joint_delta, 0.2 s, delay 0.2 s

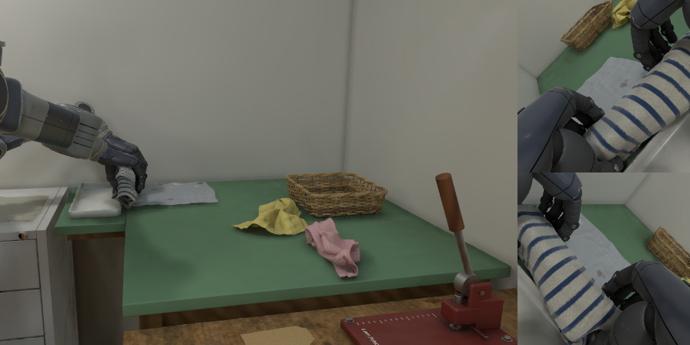R joints -48 74 -73 24 19 -73 87, 521 291 48, 21 1 -98, 98 -7 20, 26, tips 15 28 124, 21 72 126, 4 66 124, -12 63 122, -28 65 109. L joints 59 60 -51 51 87 -77 -68, 578 412 49, 13 -15 -98, -71 68 -20, 35, tips 17 -24 124, 20 -76 125, 4 -71 125, -13 -68 122, -28 -70 109. Torso joints 525. Base. Camera 2 -941 385, 60 77 -21, 79 -62 2

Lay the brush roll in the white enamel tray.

R478497503511494475518485t501514496i500488497m500498499r500501500l500500500 L543481501539495473496486t499486497i500512498m500503499r500500500l500500500 B500500500
